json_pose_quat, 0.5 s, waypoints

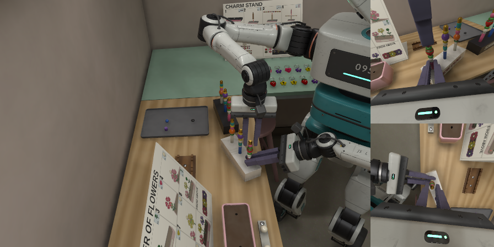R 397 -207 161, 0 0 -100, 56 -83 0, 21. L 395 -207 65, 37 -80 -48, -91 -42 0, 11. Base. Camera 1020 138 864, -53 -54 -66, -66 75 -9
{"right": {"position": [0.397, -0.207, 0.161], "rotation": [0.001, 0.957, 0.291, 0.001], "gripper": 0.021}, "left": {"position": [0.395, -0.207, 0.065], "rotation": [0.276, 0.723, -0.465, 0.430], "gripper": 0.011}, "base": [0.000, 0.000, 0.000]}

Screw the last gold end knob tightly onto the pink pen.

{"right": {"position": [0.396, -0.207, 0.161], "rotation": [0.001, 0.957, 0.290, 0.001], "gripper": 0.000}, "left": {"rotation": [0.275, 0.724, -0.462, 0.432], "gripper": 0.005}}
